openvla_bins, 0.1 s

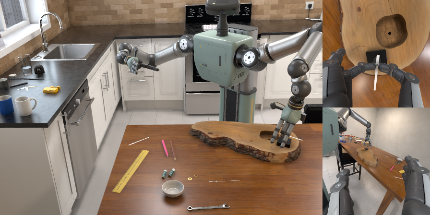R -83 -216 1916, 65 36 -67, -73 5 -68, 126, tips 0 -75 145, 23 74 147, 0 74 147, -23 74 147. L 542 120 1504, -10 85 53, 61 -37 70, 5, tips 0 14 129, 23 -78 145, 0 -9 131, -23 -87 141. Camera 863, -4 -90 -43

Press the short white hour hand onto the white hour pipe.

128 128 128 128 128 128 255 128 128 128 128 128 128 128 128 128 128 128 128 129 128 128 128 128 128 0 128 128 128 128 128 128 128 128 128 128 128 128
